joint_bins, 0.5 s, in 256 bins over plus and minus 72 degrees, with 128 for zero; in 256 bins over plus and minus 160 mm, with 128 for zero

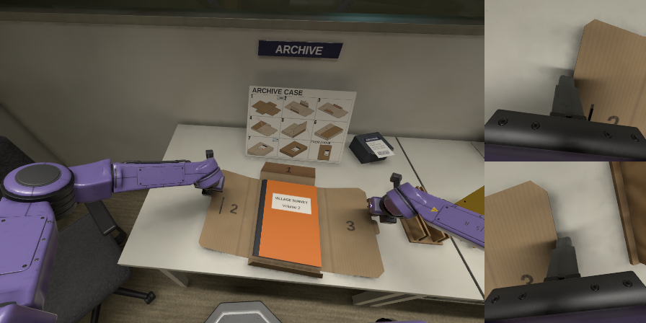R joints 96 91 54 114 38 62 34, 431 -473 50, 30 -18 -94, -24 -96 11, 0. L joints 86 27 67 92 41 73 47, 555 93 48, 35 5 -93, -17 -98 -12, 0. Torso joints 754. Base. Head -2 50. Camera 128 -4 715, 64 -3 -77, -4 -100 0

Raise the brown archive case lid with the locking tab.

139 119 137 143 133 151 135 0 136 115 139 129 137 139 131 0 128 128 128 128 128 128
